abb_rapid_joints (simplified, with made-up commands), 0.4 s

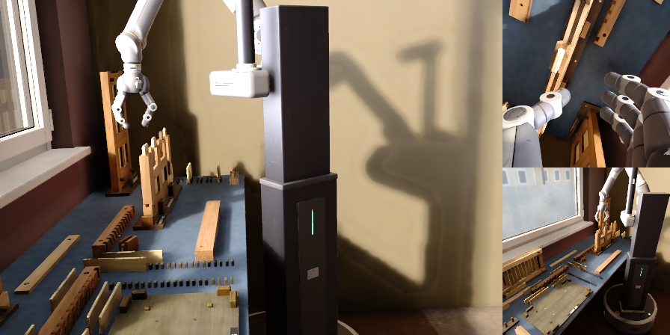R joints -47 31 -3 116 -5 35 -47, 412 342 332, 3 3 -100, 19 98 4, 47, tips 0 -36 176, 30 35 178, 0 34 178, -30 34 178. Torso joints 980. Base. Camera -1325 981 529, 82 -53 -21, -55 -83 -4
MoveAbsJ [-46.8,30.9,-3.3,116.4,-5.2,35.1,-47.3], v10, fine, tool0;
g_MoveTo 47.3;
Set_thumb [0.0,-36.4,175.6];
Set_index [30.3,34.7,178.0];
Set_middle [0.0,34.2,178.2];
Set_ring [-30.3,34.5,178.0];
Set_torso [980.2];
Set_base [0.0,0.0,0.0];

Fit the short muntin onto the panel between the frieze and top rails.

MoveAbsJ [-49.6,33.1,1.1,111.5,-10.6,38.3,-54.4], v200, fine, tool0;
g_MoveTo 47.4;
Set_thumb [0.0,-36.6,175.5];
Set_index [30.3,35.0,177.9];
Set_middle [0.0,34.3,178.1];
Set_ring [-30.3,34.2,178.0];
